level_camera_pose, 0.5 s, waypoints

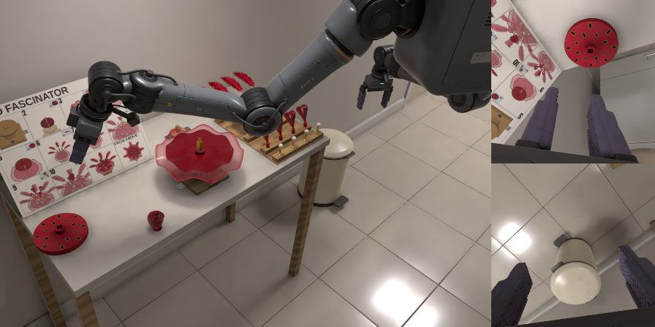R 544 882 1474, 0 100 0, -97 0 -23, 94. L -358 651 811, -44 90 -2, 11 4 -99, 33. Base. Camera 1703, 3 63 77, 100 -5 0
R636720619500600500403500477094 L411663453456590498511504401033 B500500500

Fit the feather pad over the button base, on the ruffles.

L398663442450587500500500400033
